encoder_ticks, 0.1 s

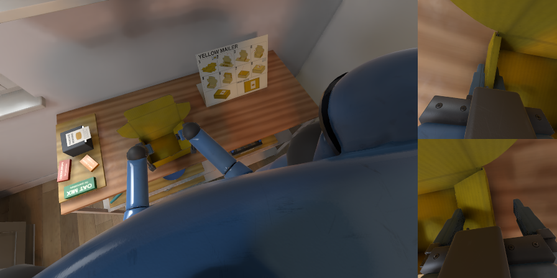R joints -20 -2 93 -10 -66 22, 507 -97 63, 46 1 -89, 1 -100 0, 94. L joints -13 0 84 -7 -58 16, 522 139 24, 46 0 -89, 1 -100 0, 14. Torso joints 769. Base. Camera 83 -26 892, 37 -18 -91, -43 -90 0
1822,2029,3107,1938,1302,2293,94,1902,2047,3007,1967,1392,2229,14,769,0,0,2048

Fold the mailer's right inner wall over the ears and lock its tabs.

1816,2080,2996,1903,1318,2322,54,1901,2044,3006,1964,1404,2231,11,769,0,0,2048
